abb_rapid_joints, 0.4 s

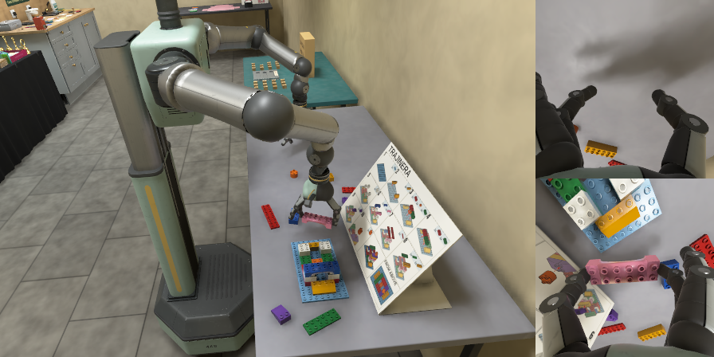R joints 95 53 -123 111 -62 -7 -8, 446 -299 830, -1 0 -100, -89 46 1, 89, tips 0 -56 145, 23 78 145, 0 50 147, -23 78 145. L joints 77 49 -99 104 -74 -13 -13, 475 259 820, 0 1 -100, 92 39 0, 76, tips 0 48 145, 23 -102 129, 0 -46 146, -23 -101 131. Torso joints 760. Base. Camera 273 -1119 1558, 3 82 -57, 100 -7 -6
T_ROB_R: MoveAbsJ [95.0,53.4,-122.9,110.9,-61.9,-6.5,-7.9], vmax, fine, tool0;
T_ROB_R: g_MoveTo 88.6;
T_ROB_R: Set_thumb [0.0,-56.0,145.1];
T_ROB_R: Set_index [23.0,78.5,144.9];
T_ROB_R: Set_middle [0.0,50.3,146.8];
T_ROB_R: Set_ring [-23.0,78.0,145.2];
T_ROB_L: MoveAbsJ [77.4,48.7,-99.2,103.6,-73.8,-12.9,-12.9], vmax, fine, tool0;
T_ROB_L: g_MoveTo 76.2;
T_ROB_L: Set_thumb [0.0,47.6,144.5];
T_ROB_L: Set_index [23.0,-102.3,129.2];
T_ROB_L: Set_middle [0.0,-46.3,146.2];
T_ROB_L: Set_ring [-23.0,-100.5,131.1];
Set_torso [759.7];
Set_base [0.0,0.0,0.0];

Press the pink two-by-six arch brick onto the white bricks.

T_ROB_R: MoveAbsJ [98.6,65.8,-123.9,112.2,-65.3,-6.0,-42.7], vmax, fine, tool0;
T_ROB_R: g_MoveTo 73.7;
T_ROB_R: Set_thumb [0.0,-23.3,142.6];
T_ROB_R: Set_index [23.0,77.7,145.5];
T_ROB_R: Set_middle [0.0,3.8,136.9];
T_ROB_R: Set_ring [-23.0,77.8,145.3];
T_ROB_L: MoveAbsJ [77.5,48.7,-99.2,103.6,-73.9,-12.8,-12.9], vmax, fine, tool0;
T_ROB_L: Set_thumb [0.0,47.8,144.5];
T_ROB_L: Set_index [23.0,-101.8,129.8];
T_ROB_L: Set_middle [0.0,-46.7,146.2];
T_ROB_L: Set_ring [-23.0,-103.6,128.0];
Set_torso [758.6];
Set_base [0.0,-0.1,0.0];
